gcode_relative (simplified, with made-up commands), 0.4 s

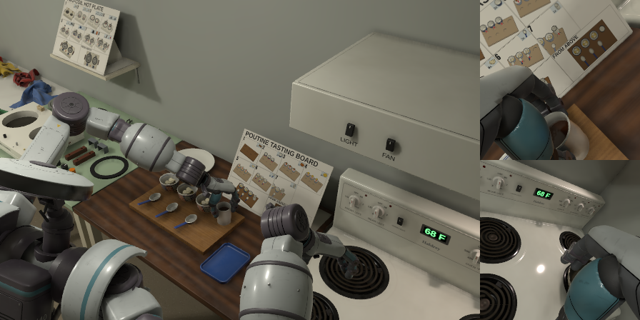R 340 -639 328, -1 0 -100, 63 -78 0, 119, tips 21 -14 152, 30 130 154, 6 130 155. L 710 -174 78, 0 -1 -100, -86 51 0, 48, tips 21 -22 153, 34 -90 155, 9 -91 155. Camera -455 -780 1248, 74 34 -58, 41 -91 -1

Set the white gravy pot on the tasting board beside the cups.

T1 G91 G1 X0.2 Y0.1 Z0.0
T2 G91 G1 X0.4 Y0.0 Z7.2 A0.0 B0.0 C0.0 S33.5
